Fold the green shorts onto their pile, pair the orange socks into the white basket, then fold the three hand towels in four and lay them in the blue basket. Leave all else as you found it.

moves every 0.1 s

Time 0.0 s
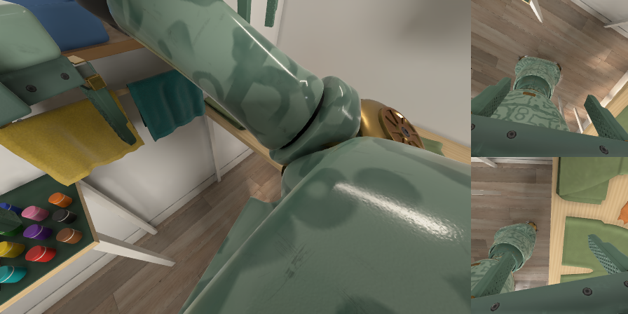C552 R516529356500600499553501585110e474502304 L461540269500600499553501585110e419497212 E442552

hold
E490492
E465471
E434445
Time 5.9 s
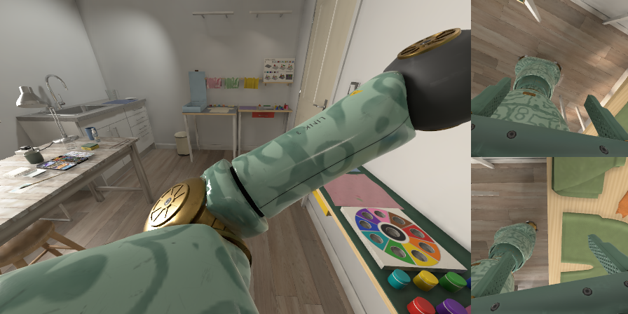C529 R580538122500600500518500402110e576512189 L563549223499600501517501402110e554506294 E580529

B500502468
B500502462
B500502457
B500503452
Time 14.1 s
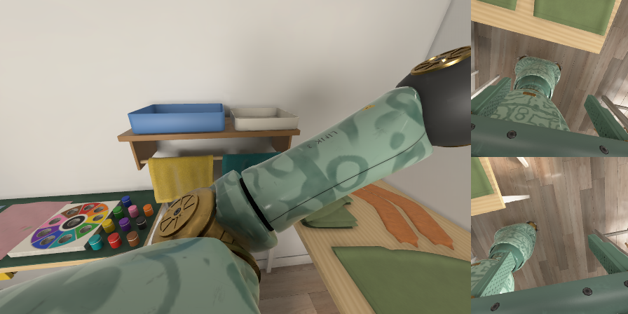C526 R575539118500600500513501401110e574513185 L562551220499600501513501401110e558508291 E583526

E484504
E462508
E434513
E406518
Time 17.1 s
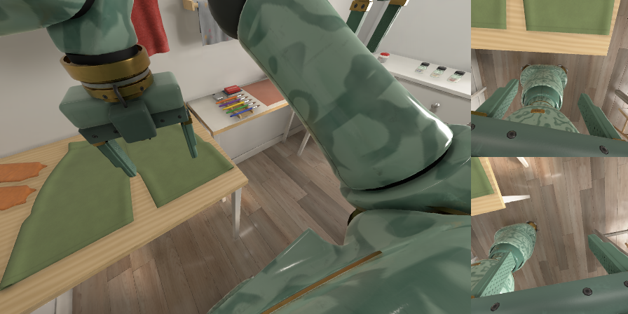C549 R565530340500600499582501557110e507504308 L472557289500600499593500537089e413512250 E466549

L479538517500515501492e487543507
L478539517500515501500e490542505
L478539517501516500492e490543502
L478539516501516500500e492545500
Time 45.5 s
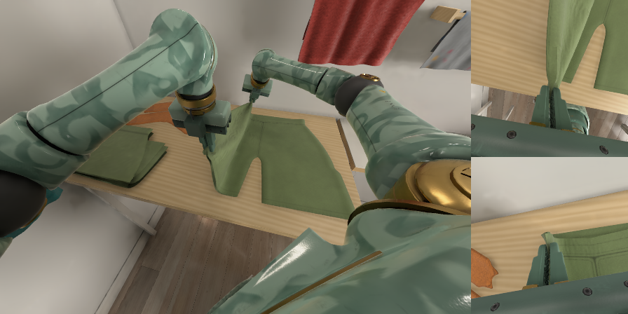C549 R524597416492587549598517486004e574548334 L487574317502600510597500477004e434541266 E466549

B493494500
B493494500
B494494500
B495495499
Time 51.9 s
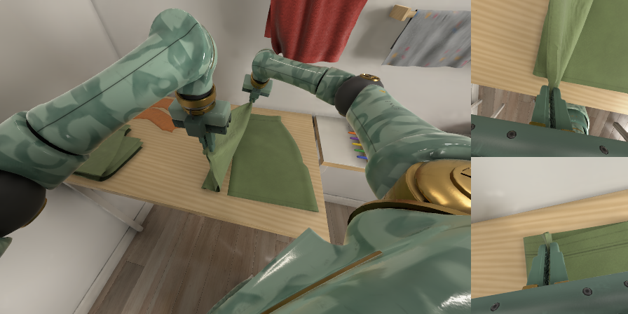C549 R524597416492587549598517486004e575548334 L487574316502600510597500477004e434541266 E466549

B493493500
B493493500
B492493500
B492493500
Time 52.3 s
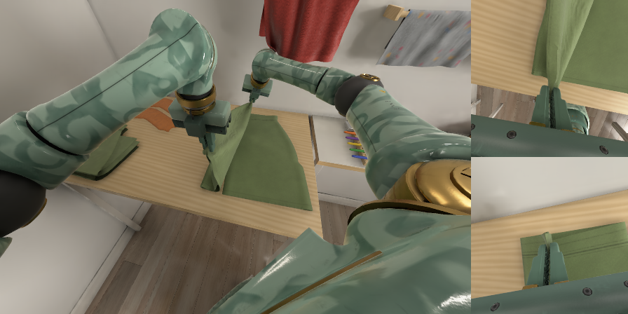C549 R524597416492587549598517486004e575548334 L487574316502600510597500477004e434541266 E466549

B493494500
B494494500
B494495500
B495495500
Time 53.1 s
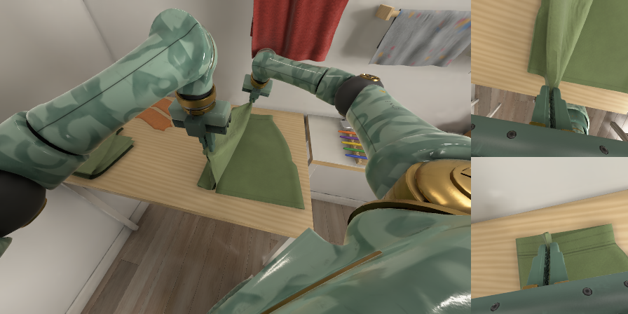C549 R523597416491587549598517486004e575548334 L487574317502600510597500477004e434541266 E466549

B498499500
B497498500
B496496500
B495495500
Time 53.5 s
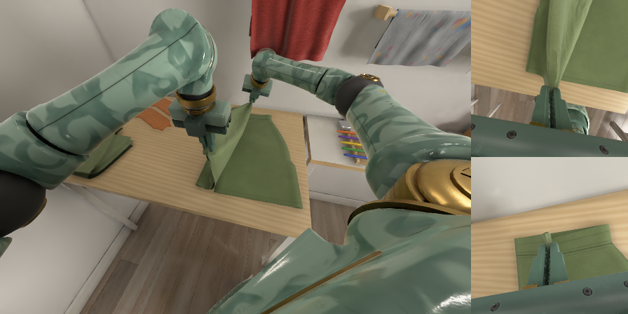C549 R524597416492587549598517486004e575548334 L487574317502600510597500477004e434541266 E466549

B494494500
B493494500
B493494500
B493494500
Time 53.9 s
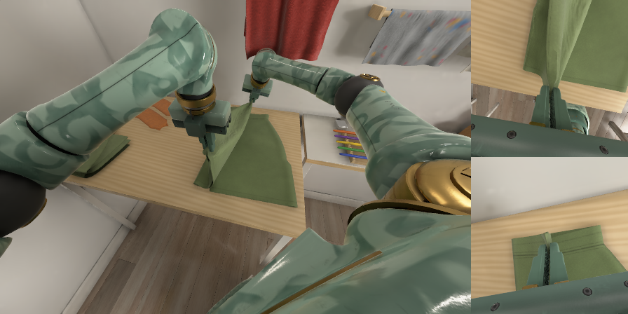C549 R524597416492587549598517486004e574548334 L487574317502600510597500477004e434541266 E466549

B494494500
B495495500
B496497500
B497498500
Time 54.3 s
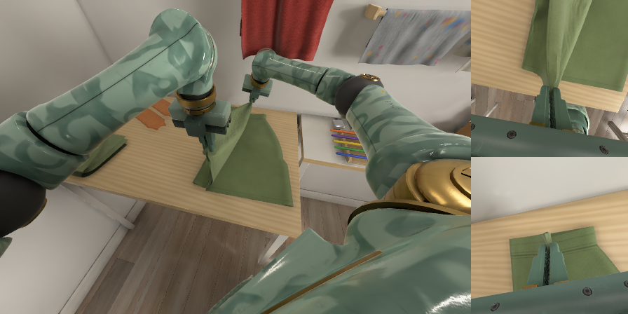C549 R523597416491587549598517486004e575548334 L487574316502600510597500477004e434541266 E466549

hold
hold
hold
hold
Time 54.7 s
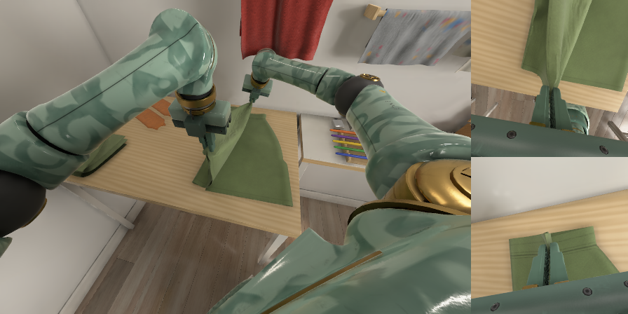C549 R524597416492587549598517486004e575548334 L487574316502600510597500477004e434541266 E466549

hold
hold
hold
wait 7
R498499500 B498499500
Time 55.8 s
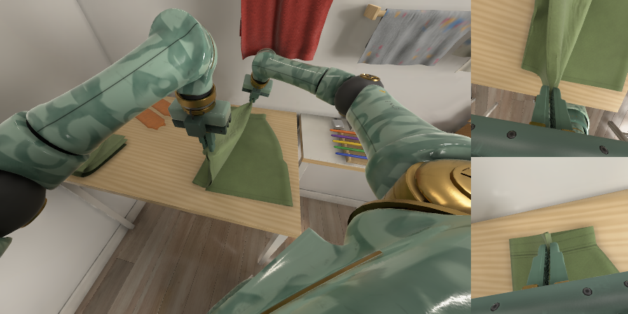C549 R524597416492587549598517486004e575548334 L487574317502600510597500477004e434541266 E466549

R496499500 B497497500
R494499500 B496496500
R493499502 B494495500
R491499502 B492494500
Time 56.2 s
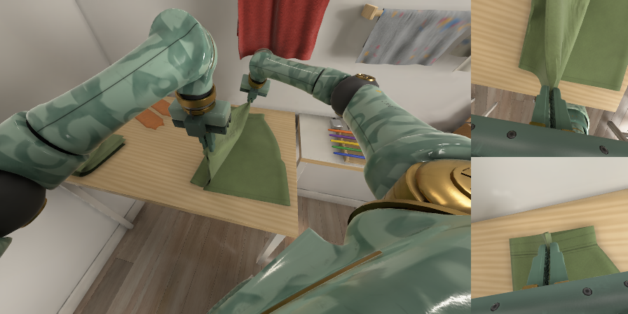C549 R521597416492587548598517486004e572548335 L487574316502600510597500477004e434541266 E466549

R490498501 B492492500
R489498502 B491491500
R487499504 B490491500
R486499503 B489491499
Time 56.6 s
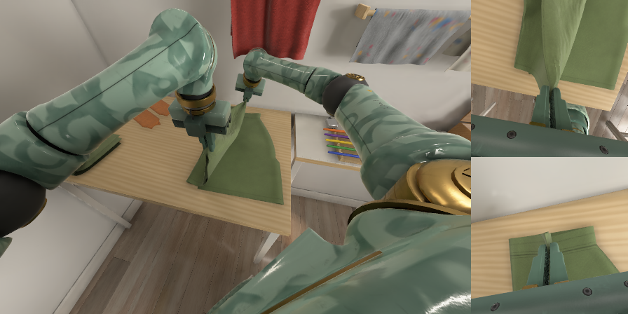C549 R516597417492587548598517486004e567548336 L487574316502600510597500477004e434541266 E466549

R485498502 B488490499
R485498503 B488489500
R485498503 B488489500
R485499503 B488490500
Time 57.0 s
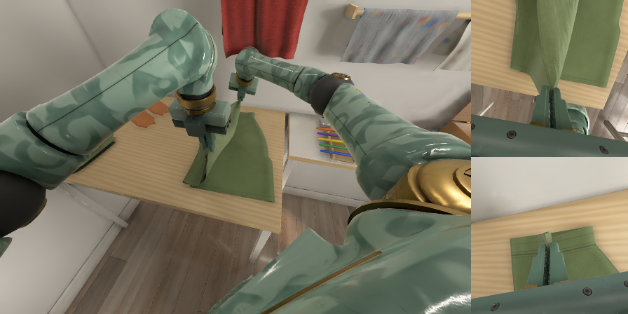C549 R510597419491587548598517486004e560548336 L487574317502600510597500477004e435541266 E466549

R485499503 B488490500
R485499502 B489490500
R487499502 B490490500
R488499503 B490491499
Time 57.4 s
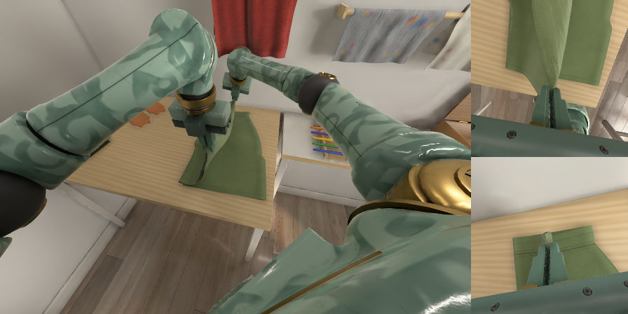C549 R503597420491587548598517486004e552548337 L487574317502600510597500477004e434541266 E466549

R488499502 B491492499
R490498501501500500500 B492493500
R491498502 B493494500
R493499502 B494495500
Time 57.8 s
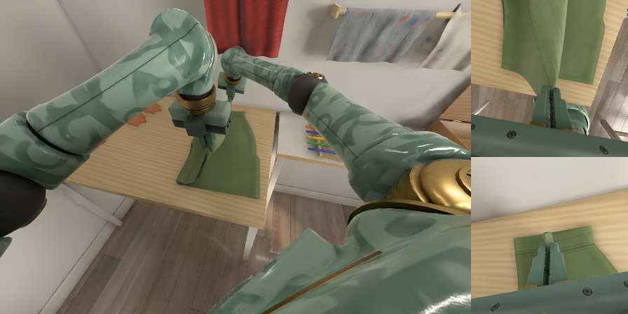C549 R499597421492587549598517486004e546548336 L487574317502600510597500477004e435541266 E466549

R495499501 B496496500
R497499500 B497498500
hold
hold
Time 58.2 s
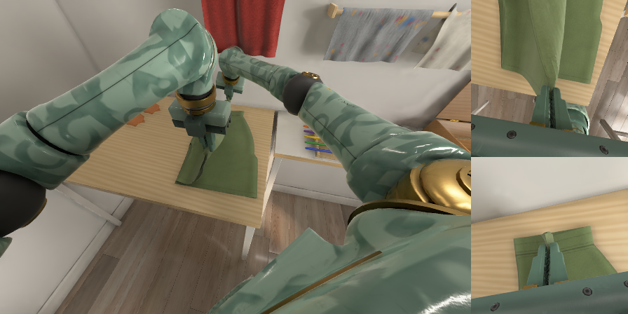C549 R497597422492587549598517486004e543547336 L487574317502600510597500477004e434541266 E466549

hold
hold
hold
hold
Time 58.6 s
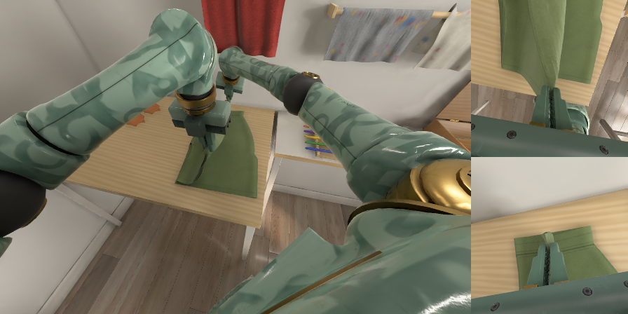C549 R497597422492587549598517486004e543547336 L487574317502600510597500477004e434541266 E466549

hold
hold
hold
hold
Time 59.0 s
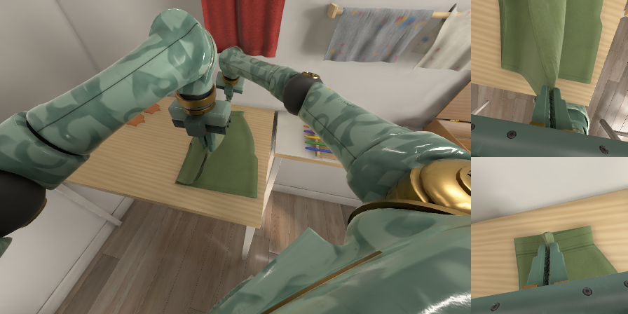C549 R497597422492587549598517486004e543547336 L487574317502600510597500477004e434541266 E466549

hold
hold
hold
L503502499
R501500500 L505505498501500500500
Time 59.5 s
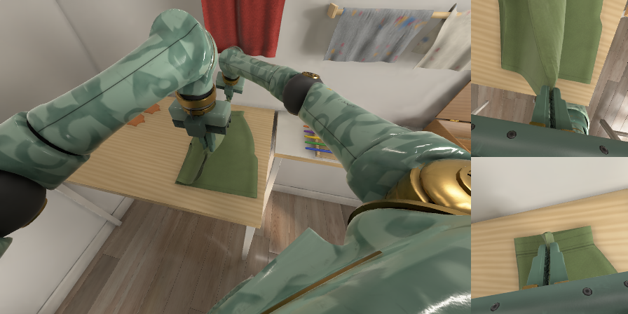C549 R497597422492587549598517486004e543547336 L488575317502600510597500477004e435542266 E466549

R501502500 L508509498
R501503500 L510511498502500500500
R502504500 L513515497503500499500
R503505500 L515518497503500499500
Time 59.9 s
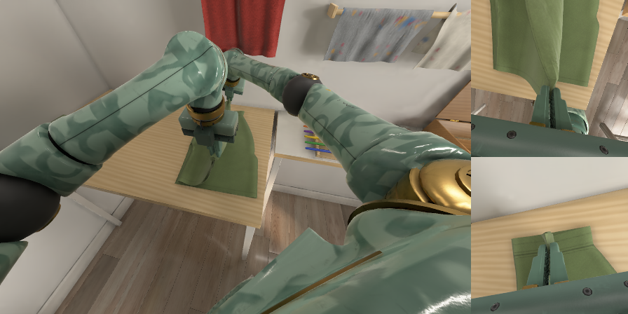C549 R498599422492587549598517486004e543548336 L492580316503599513597500477004e436546266 E466549

R503507500 L515520497503500499500
R504508500500499501500 L516522497503500499500
R505509500 L515523497503499499500e509523498
R505509500 L515524497503500500500
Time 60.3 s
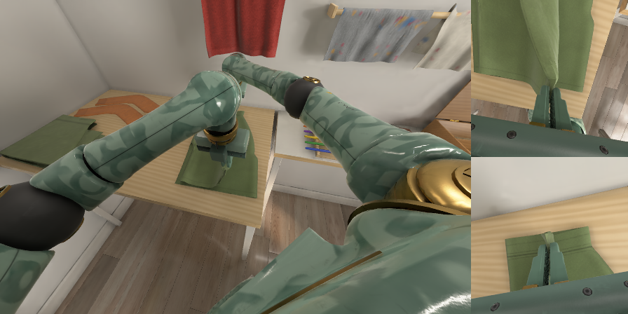C549 R499602422491587549598518487004e545550336 L499590315504598517597500478004e439554266 E466549

R504509500501498502500 L514524497504500500500
R503510500501495504500 L513524497504500499500
R504511499502494506500 L513525498504500499500
R504511499502494507500 L512525498504500499500
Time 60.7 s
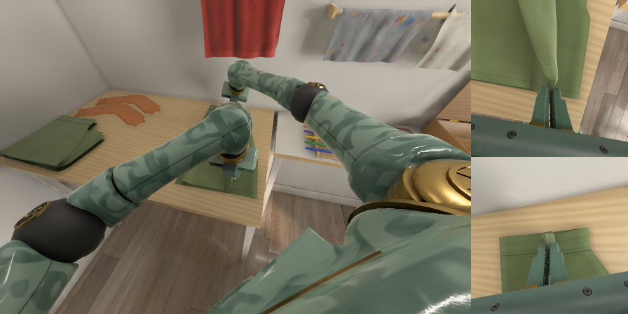C549 R501607423484585550597523493004e550554336 L504601314505597523597500478004e442563264 E466549

R504512499502493506500 L511524498503500499500
R504511499501494506500 L509522498503500500500
R503510499501495505500 L507519499503500500500
R504508499501496504500 L506516499
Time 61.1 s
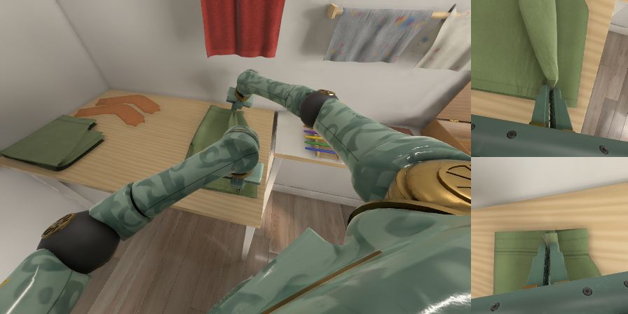C549 R502612422472582549595531501004e557558335 L509611314506596527597501478004e445570262 E466549

R503506498501497503500 L504512499502500499500
R502504499501498502500 L503508499
L501504499
hold
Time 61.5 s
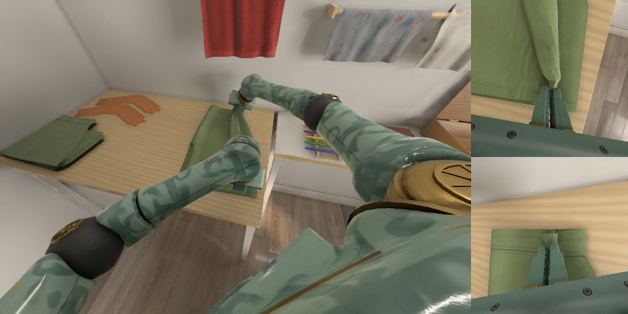C549 R503614422468581549594534505004e559559335 L510615314507596529597500478004e445573261 E466549

hold
hold
hold
hold
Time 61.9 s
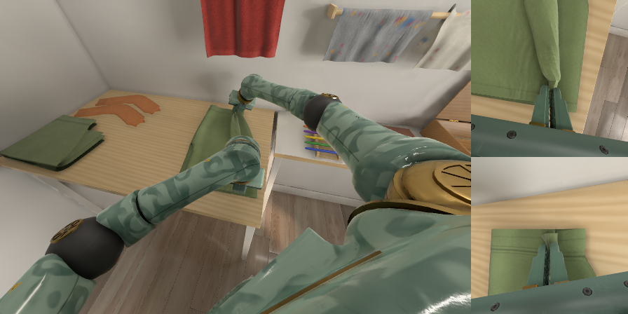C549 R503614422469581549594534505004e559559335 L510615314507596529597500478004e445573261 E466549

hold
hold
hold
hold
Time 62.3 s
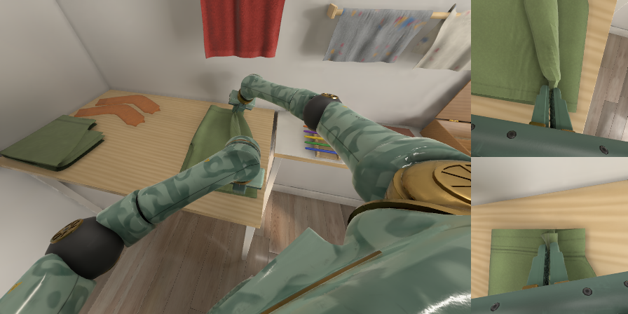C549 R503614422469581549594534505004e559559335 L510615314507596529597500478004e445573261 E466549

hold
hold
hold
R502500499500500501510 L502500499500500500510
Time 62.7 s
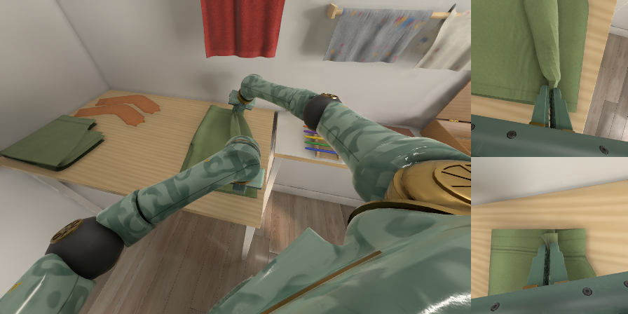C549 R503614422469581549594534505004e559559335 L510615314507596529597500478004e445573261 E466549

R504500499500500501518 L504500499500500500518
R506500498500500500500 L506501498
R507500498500500499500 L506500498
R507500498500500498500 L506500498500500499500e504505499
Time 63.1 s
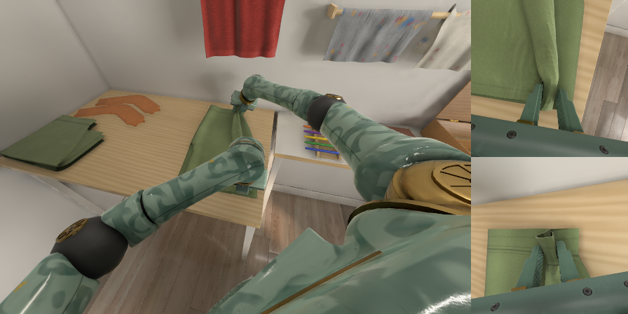C549 R506615421469581549594533505022e562559335 L512615313507596529597500478022e447573261 E466549

R507500498500500497500 L507500498501501498500
R508499498500501496500 L507499498501501497500
R508499497500501496503 L506499498500501497503
R508500497499501496500 L506500498500501497500
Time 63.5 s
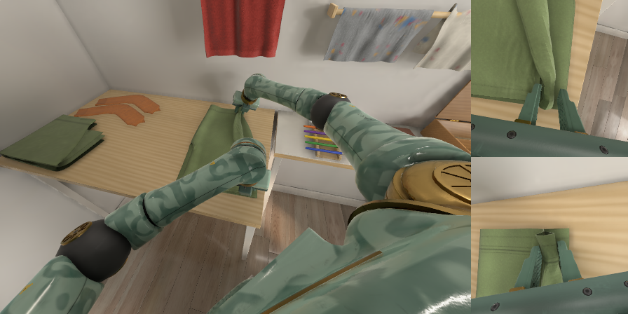C549 R509614421474583549596528504025e564559335 L515615312511595529597496476025e448575261 E466549

R507500497499501495500 L506500498501501497500
R506499497500501495500 L505500498501501497500
R506499497500501496503 L504500498500501497503
R507500497499501496500 L504500499500501497500
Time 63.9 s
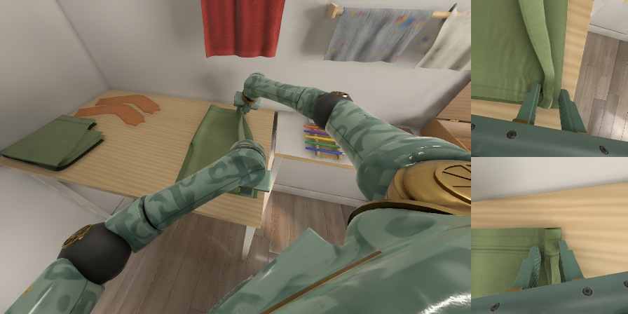C549 R512614419480585549598522502028e565558335 L517615312516594529596492475028e447576260 E466549

R507500497499501496500 L505499499500501497500
R507500496500501496500 L505499498501501497500
R508499496500501495500 L505499498501501497500
R508499496500501496500 L504500499500501497500
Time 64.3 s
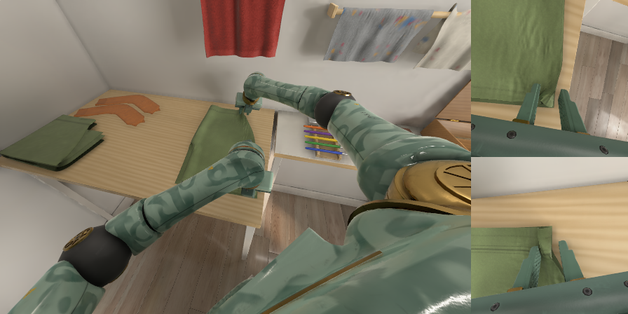C549 R515615418487586549599515500028e566557335 L519614311520593530596488473028e447577259 E466549

R508499496499501497500 L504500499500501498503
R510499494 L505498498500500499500
R512498492 L506496498
R513498491e518495497 L506495498
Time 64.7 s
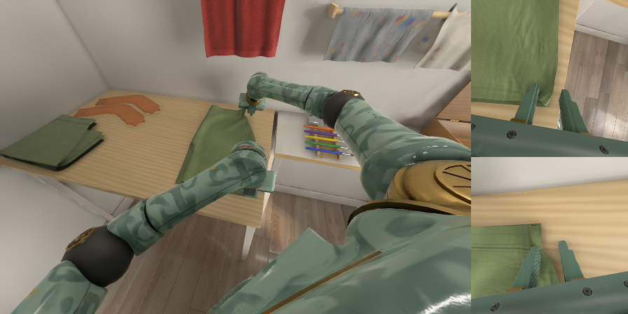C549 R520614415489587548599513500028e570557334 L521614311522593530595486473031e448577259 E466549

R512498491 L506495498
R511497491 L505494498
R510497491 L504493499
R507496492 L502492499
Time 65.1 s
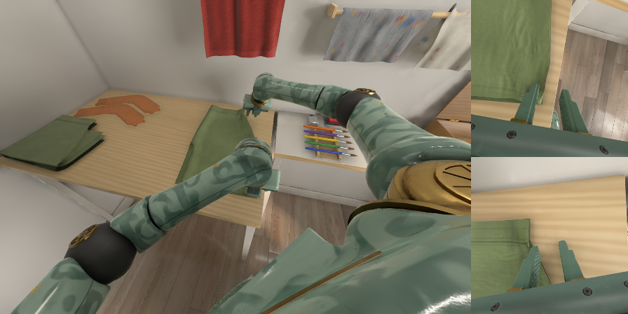C549 R524613412489587548599513500028e577555332 L523611310522593530595486473031e450576260 E466549

R505495493 L501493499
R503494494 L500492499
R502493495 L500492499
R502492495 L499491499
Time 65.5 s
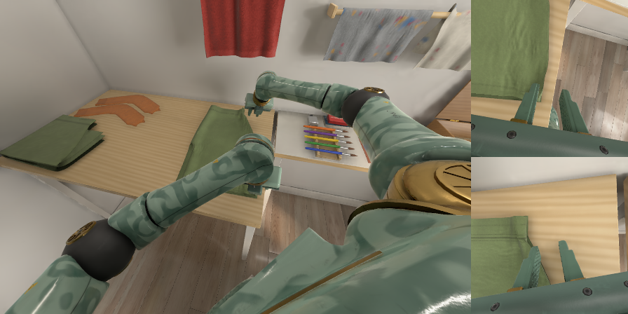C549 R525611409489587548599513500028e581554331 L523608310522593530595486473031e450574261 E466549

R502490495 L499491499
R502488495 L498490499
R501487495 L498489499
R501486496 L497489499
